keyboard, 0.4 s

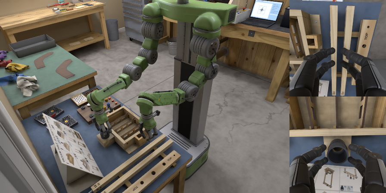R -311 901 881, 0 100 0, 66 0 -75, 53, tips 19 -35 146, 18 34 146, -18 34 146, -18 -34 146. L -32 844 764, 0 100 0, 66 0 -75, 12, tips 18 14 147, 18 -14 146, -18 -14 146, -18 14 146. Base. Camera 1663, -4 60 80, 100 6 0

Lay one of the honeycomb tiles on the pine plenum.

R> r16 w1 x1 index 0 -1 0 middle 0 -2 0
